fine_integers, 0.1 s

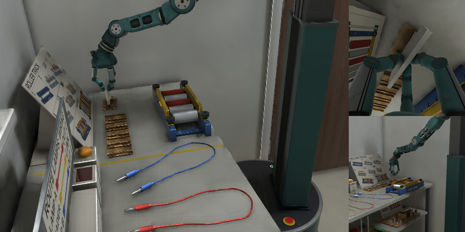R 656 18 79, 0 0 -100, -98 -21 0, 9, tips 0 -15 152, 10 6 151, -10 6 151. Base. Camera 277 1278 603, 8 -88 -46, -100 -7 -5
65598,1828,7932,-24427,19755,-40,869,0,-1479,15197,1020,589,15053,-984,568,15068,0,0,0

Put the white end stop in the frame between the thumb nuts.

65527,1893,10623,-24428,19752,-41,0,0,-880,14897,920,389,14953,-884,268,14968,-1,-1,-1
